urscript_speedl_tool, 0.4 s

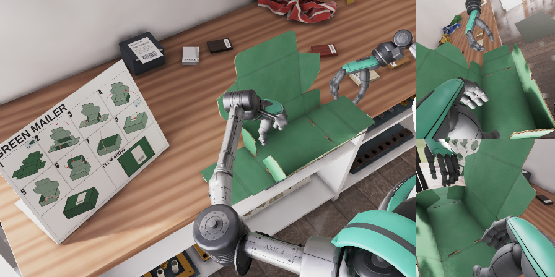R 406 970 926, -18 87 -47, -95 -3 30, 42, tips 15 19 124, 21 75 125, 4 76 125, -13 76 122, -27 78 110. L 168 942 767, 11 99 -7, -64 1 -77, 54, tips 15 -12 124, 21 -82 125, 4 -82 125, -13 -82 121, -28 -85 109. Base. Camera 1924, -1 78 62, 100 1 0

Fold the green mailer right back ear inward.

speedl(in_tool([-0.177, 0.078, -0.020, -0.48, 0.45, 0.72]), a=5) # right
rq_move(134) # right
set_thumb([0.000, -0.003, 0.000]) # right
set_index([0.000, 0.004, -0.001]) # right
set_middle([0.000, 0.004, 0.000]) # right
set_ring([0.000, 0.005, 0.000]) # right
set_little([0.000, 0.004, 0.000]) # right
speedl(in_tool([0.003, -0.103, 0.054, -0.06, -0.27, 0.46]), a=5) # left
rq_move(111) # left
set_thumb([0.000, 0.000, 0.000]) # left
set_index([0.000, 0.000, 0.000]) # left
set_middle([0.000, 0.000, 0.000]) # left
set_ring([0.000, 0.000, 0.000]) # left
set_little([0.000, 0.000, 0.000]) # left
set_base([0.000, 0.000, 0.000])
